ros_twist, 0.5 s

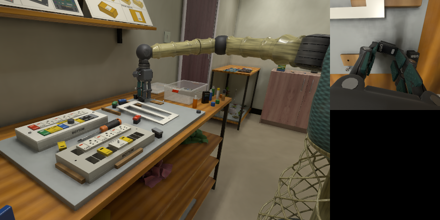R 666 -684 835, -1 0 -100, 43 -90 0, 41. Base. Camera 841 389 1138, -26 -91 -34, -97 25 5

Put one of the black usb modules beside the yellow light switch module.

twist: {linear: {x: 0.001, y: 0.004, z: 0.033}, angular: {x: 0.00, y: 0.00, z: 0.01}}
gripper: {position: 0.032}
cmd_vel: {linear: {x: 0.000, y: 0.000}, angular: {z: 0.000}}
